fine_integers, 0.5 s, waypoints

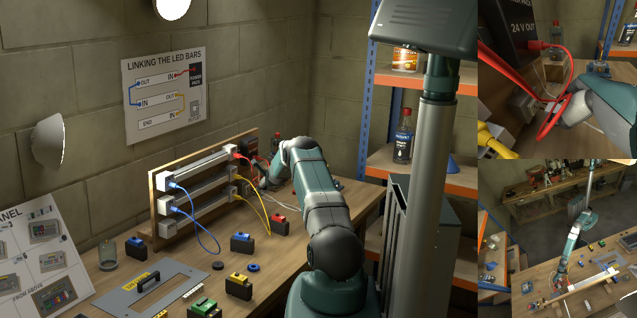R 297 -788 75, 61 -32 -73, -48 -88 -2, 12, tips 15 28 124, 15 64 125, 6 45 63. Base. Camera 133 953 822, 13 -93 -33, -99 -14 0
29657,-78823,7531,26833,-6959,10757,1165,1517,2763,12438,1508,6364,12526,647,4492,6266,0,0,0

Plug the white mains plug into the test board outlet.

31333,-79678,7508,26845,-6964,10814,0,1884,5941,11208,2044,3389,11172,645,4497,6262,0,0,2
